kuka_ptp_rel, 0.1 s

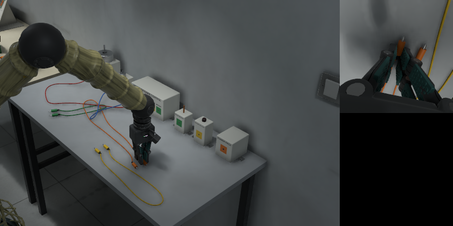R joints 154 38 -5 113 -44 -43 108, 626 -472 19, 0 5 -100, -99 11 1, 11. Torso joints 479. Base. Camera -80 -1534 1005, 53 67 -53, 79 -61 2

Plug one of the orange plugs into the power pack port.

PTP_REL {A1 0.17, A2 -0.02, A3 0.00, A4 -0.07, A5 0.12, A6 -0.22, A7 -0.11}
GRIP(0.0)
